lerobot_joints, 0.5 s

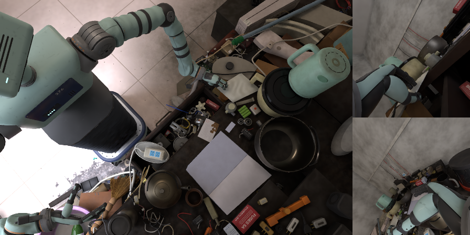R joints 35 64 -11 129 -98 45 -103, 425 -106 393, -16 98 -9, 97 14 -21, 81, tips 13 -10 103, 18 89 104, 3 90 105. L joints 8 73 -56 82 95 69 -42, 426 573 0, 71 29 -64, -59 -25 -77, 16, tips 13 -23 105, 18 -50 106, 4 -53 106. Torso joints 254. Camera 543 139 1135, -15 14 -98, 70 71 0
{"right_j1.pos": 35.2, "right_j2.pos": 64.3, "right_j3.pos": -11.1, "right_j4.pos": 128.9, "right_j5.pos": -98.2, "right_j6.pos": 44.7, "right_j7.pos": -103.5, "right_grip.pos": 100, "right_thumb_x.pos": 12.6, "right_thumb_y.pos": -10.3, "right_thumb_z.pos": 103.3, "right_index_x.pos": 17.8, "right_index_y.pos": 89.0, "right_index_z.pos": 104.3, "right_middle_x.pos": 3.4, "right_middle_y.pos": 89.6, "right_middle_z.pos": 105.3, "left_j1.pos": 8.0, "left_j2.pos": 73.1, "left_j3.pos": -55.9, "left_j4.pos": 82.2, "left_j5.pos": 95.1, "left_j6.pos": 69.3, "left_j7.pos": -42.2, "left_grip.pos": 20, "left_thumb_x.pos": 12.9, "left_thumb_y.pos": -22.5, "left_thumb_z.pos": 104.8, "left_index_x.pos": 17.5, "left_index_y.pos": -50.3, "left_index_z.pos": 106.0, "left_middle_x.pos": 3.7, "left_middle_y.pos": -52.6, "left_middle_z.pos": 106.1, "t1.pos": 253.7}

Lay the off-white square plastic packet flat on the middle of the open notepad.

{"right_j1.pos": 35.5, "right_j2.pos": 64.2, "right_j3.pos": -11.3, "right_j4.pos": 128.8, "right_j5.pos": -98.4, "right_j6.pos": 44.8, "right_j7.pos": -103.4, "right_grip.pos": 100, "right_thumb_x.pos": 12.6, "right_thumb_y.pos": -10.3, "right_thumb_z.pos": 103.3, "right_index_x.pos": 17.8, "right_index_y.pos": 89.0, "right_index_z.pos": 104.3, "right_middle_x.pos": 3.4, "right_middle_y.pos": 89.6, "right_middle_z.pos": 105.3, "left_j1.pos": 7.5, "left_j2.pos": 73.5, "left_j3.pos": -55.8, "left_j4.pos": 83.0, "left_j5.pos": 95.2, "left_j6.pos": 69.6, "left_j7.pos": -42.3, "left_grip.pos": 0, "left_thumb_x.pos": 16.4, "left_thumb_y.pos": -54.5, "left_thumb_z.pos": 90.1, "left_index_x.pos": 16.5, "left_index_y.pos": -29.2, "left_index_z.pos": 95.6, "left_middle_x.pos": 3.6, "left_middle_y.pos": -39.5, "left_middle_z.pos": 99.2, "t1.pos": 253.6}
